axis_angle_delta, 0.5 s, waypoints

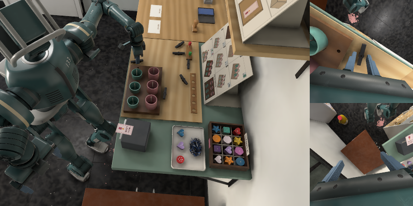R 356 -322 317, 0 0 -100, 0 100 0, 110. L 222 421 34, 0 1 -100, -68 73 1, 30. Base. Camera 719 -362 1031, -23 49 -84, 88 48 4

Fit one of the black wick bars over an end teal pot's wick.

left position: 0.0 0.0 -0.6; rotation: 0.70 -0.42 0.59 0.2; gripper: 1.0
base: 0.0 0.0 0.0
